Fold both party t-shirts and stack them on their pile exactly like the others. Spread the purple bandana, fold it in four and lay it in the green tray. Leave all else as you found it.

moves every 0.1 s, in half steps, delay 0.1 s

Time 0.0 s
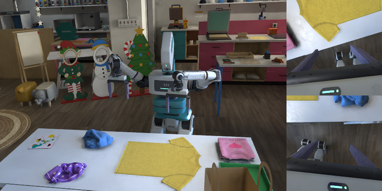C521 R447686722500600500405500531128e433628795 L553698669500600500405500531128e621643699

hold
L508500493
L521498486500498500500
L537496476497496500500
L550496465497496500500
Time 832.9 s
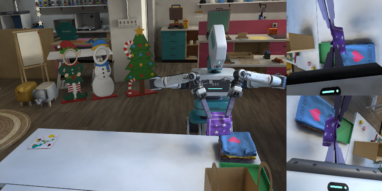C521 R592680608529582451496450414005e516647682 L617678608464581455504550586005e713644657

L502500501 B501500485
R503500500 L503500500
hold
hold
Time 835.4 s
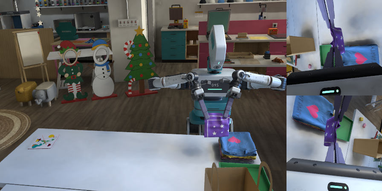C521 R590680605528582451495450414005e514647682 L615678605463581455506550586005e710644651

hold
hold
hold
hold
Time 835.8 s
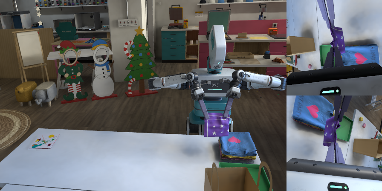C521 R590680605528582451495450414005e514647682 L615678605463581455506550586005e710644651

hold
hold
hold
hold
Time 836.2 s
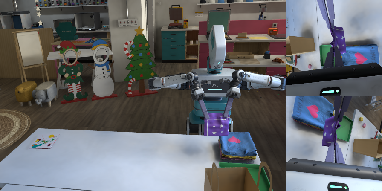C521 R590680605528582451495450414005e514647682 L615678605463581455506550586005e710644651

hold
hold
hold
hold
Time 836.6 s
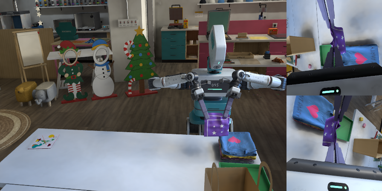C521 R590680605528582451495450414005e514647682 L615678605463581455506550586005e710644651

hold
hold
hold
hold
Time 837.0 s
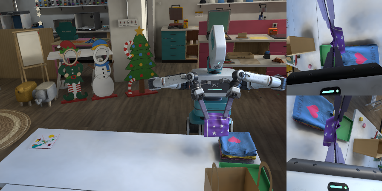C521 R590680605528582451495450414005e514647682 L615678605463581455506550586005e710644651

hold
hold
R505500491 L506500489
R510500480497502500500 L512500479497502500500
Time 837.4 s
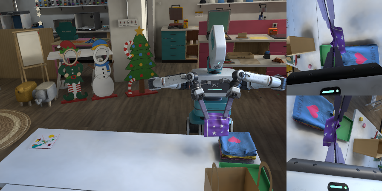C521 R590680605528582451495450414005e514647682 L615678605463581455506550586005e710644651

R517502468494504501500 L518500464494504501500
R522500459493504499500 L521500453492504501500
R525502449492504501500 L525502446492504501500
R526504444490506500500 L527504440492504501500
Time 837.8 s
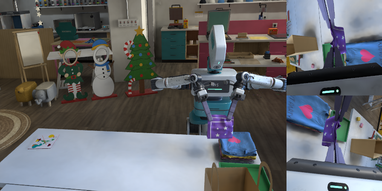C521 R594680597526581447493447416005e519647678 L619678596461579453508554584005e713646652

R526504441490506500500 L527506437492504501500
R523504442490506500500 L524506437489504501500
R523506442490506500500 L522506439489504501500
R522506439489506501500e539500480 L521506438490504500500e501510498
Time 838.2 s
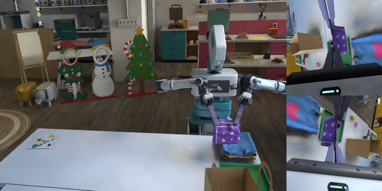C521 R599681584524577441490441420005e527648672 L624679582459575449510559580005e715651651

R520506439489504501500e539500480 L521508435490504500500e497508498
R518506438489504501500e538508481 L519508436489504501500
R517510437489502501500e542510479 L517510437489502501500
R515512435487502500500 L515512435489500501500
